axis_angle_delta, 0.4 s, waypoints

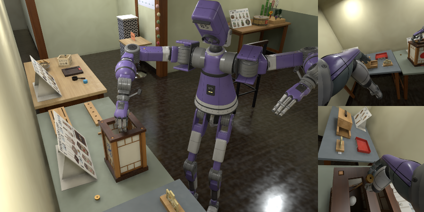R 536 -284 311, -1 -1 -100, 94 35 -1, 31, tips 15 23 124, 24 69 126, 6 69 125, -10 40 66. L 288 400 489, 17 -38 -91, -95 20 -26, 96, tips 15 12 123, 21 -106 124, 4 -106 125, -13 -107 122. Base. Camera 1410 438 1095, -74 -44 -51, -50 87 -2

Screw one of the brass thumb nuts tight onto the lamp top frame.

right position: 0.1 -0.1 0.2; rotation: 0.01 0.00 1.00 31.6; gripper: 2.2; thumb: 0.0 0.6 0.0; index: 0.0 -0.6 0.0; middle: 0.0 -0.5 0.0; ring: 0.0 0.0 -0.1
left position: 0.0 0.0 0.0
base: 0.0 0.0 0.0
